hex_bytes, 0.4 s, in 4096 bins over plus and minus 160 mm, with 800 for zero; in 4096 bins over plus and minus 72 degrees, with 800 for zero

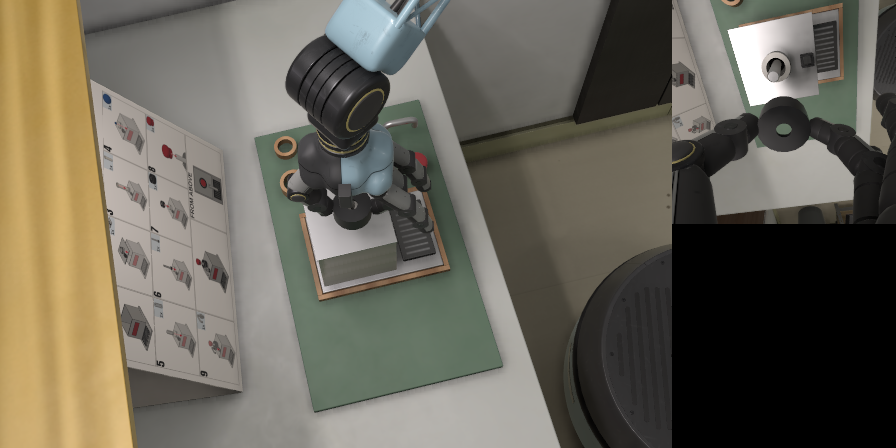R -52 1050 509, 0 100 0, 100 0 -1, 45, tips 0 -35 175, 30 95 176, 0 33 177, -30 96 176. Camera 1307, -6 91 41, 100 7 0

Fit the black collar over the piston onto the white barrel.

9D378E8997FB7FC5C9CDE800800800800800800800800800800800800
